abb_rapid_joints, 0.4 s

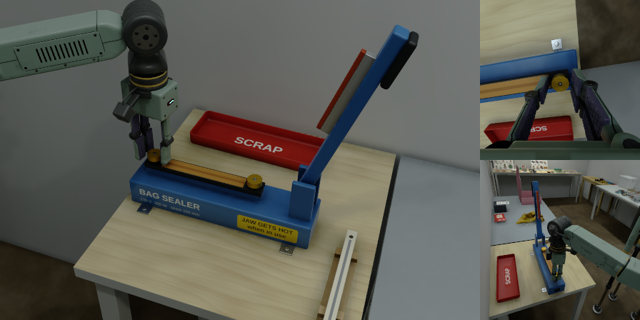R joints -26 95 80 102 83 99 130, 677 -214 106, 0 0 -100, 46 89 0, 36. Torso joints 618. Base. Camera -114 -377 736, 77 0 -63, 3 -100 3
MoveAbsJ [-25.7,95.3,80.2,102.0,82.9,98.6,130.4], vmax, fine, tool0;
g_MoveTo 35.8;
Set_torso [617.6];
Set_base [0.0,0.0,0.0];

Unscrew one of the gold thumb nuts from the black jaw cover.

MoveAbsJ [-25.6,94.1,79.3,102.0,83.8,99.7,165.9], vmax, fine, tool0;
g_MoveTo 18.9;
Set_base [-0.1,0.1,0.0];
